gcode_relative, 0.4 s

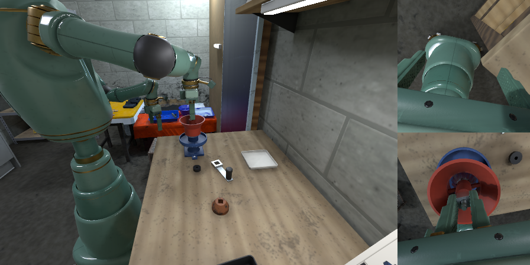R 418 -305 182, 1 0 -100, -48 -88 0, 19. L 348 -22 55, 0 0 -100, 0 -100 0, 110. Base. Camera 46 -913 473, 49 74 -46, 83 -56 -3

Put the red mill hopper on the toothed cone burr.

T1 G91 G1 X-0.2 Y-0.4 Z-4.3 A0.0 B0.0 C0.0 S6.5
